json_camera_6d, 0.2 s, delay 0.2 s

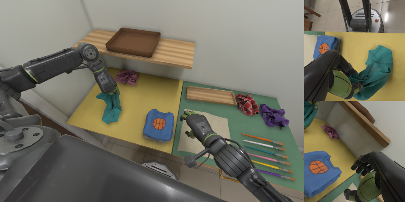R 150 111 516, -10 25 96, -26 -94 21, 48, tips 15 15 124, 21 78 126, 4 78 125, -13 79 122, -28 81 110. L -236 -54 624, -12 21 97, -49 -86 13, 2, tips 17 -29 124, 19 -46 124, 4 -46 125, -13 -47 122, -28 -90 109. Base. Head 20 55. Camera 678, 0 -58 -82
{"right": {"position": [0.150, 0.111, 0.516], "rotation": [-0.961, 0.226, -0.160, -0.257, -0.942, 0.214], "gripper": 0.048, "thumb": [0.015, 0.015, 0.124], "index": [0.021, 0.078, 0.126], "middle": [0.004, 0.078, 0.125], "ring": [-0.013, 0.079, 0.122], "little": [-0.028, 0.081, 0.110]}, "left": {"position": [-0.236, -0.054, 0.624], "rotation": [-0.865, 0.458, -0.205, -0.488, -0.863, 0.131], "gripper": 0.002, "thumb": [0.017, -0.029, 0.124], "index": [0.019, -0.046, 0.124], "middle": [0.004, -0.046, 0.125], "ring": [-0.013, -0.047, 0.122], "little": [-0.028, -0.090, 0.109]}, "base": [0.000, 0.000, 0.000], "head": [0.351, 0.953]}

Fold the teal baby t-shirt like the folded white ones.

{"right": {"position": [0.150, 0.112, 0.516], "rotation": [-0.961, 0.226, -0.160, -0.257, -0.942, 0.214], "gripper": 0.048, "thumb": [0.015, 0.015, 0.124], "index": [0.021, 0.078, 0.126], "middle": [0.004, 0.078, 0.125], "ring": [-0.013, 0.079, 0.122], "little": [-0.028, 0.081, 0.110]}, "left": {"position": [-0.229, -0.061, 0.657], "rotation": [-0.860, 0.484, -0.161, -0.503, -0.858, 0.107], "gripper": 0.000, "thumb": [0.016, -0.045, 0.119], "index": [0.020, -0.038, 0.121], "middle": [0.004, -0.042, 0.123], "ring": [-0.013, -0.047, 0.122], "little": [-0.028, -0.090, 0.109]}, "base": [0.000, 0.000, 0.000], "head": [0.351, 0.953]}
